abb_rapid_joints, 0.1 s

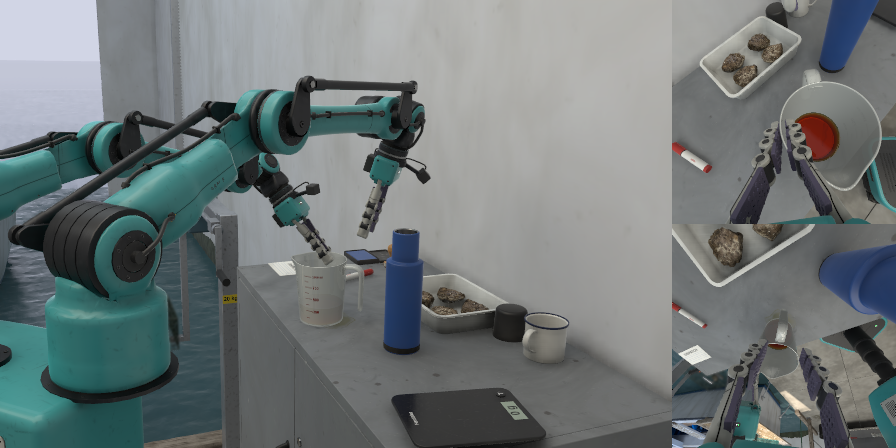R joints 11 67 92 16 95 72, 762 -254 235, -4 28 -96, -99 -13 1, 50. L joints -12 79 105 37 77 -73, 808 -135 139, 10 -62 -78, -98 -17 1, 6. Torso joints 309. Camera -605 -776 590, 89 39 -23, 40 -91 2
T_ROB_R: MoveAbsJ [11.3,66.9,91.9,15.8,95.3,72.2], vmax, fine, tool0;
T_ROB_R: g_MoveTo 49.7;
T_ROB_L: MoveAbsJ [-11.7,78.6,104.7,36.9,76.8,-72.6], vmax, fine, tool0;
T_ROB_L: g_MoveTo 6.0;
Set_torso [309.1];

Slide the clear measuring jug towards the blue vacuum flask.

T_ROB_R: MoveAbsJ [11.3,67.0,91.8,15.8,95.3,72.2], vmax, fine, tool0;
T_ROB_L: MoveAbsJ [-11.8,78.2,105.7,36.8,76.3,-72.8], vmax, fine, tool0;
T_ROB_L: g_MoveTo 0.0;
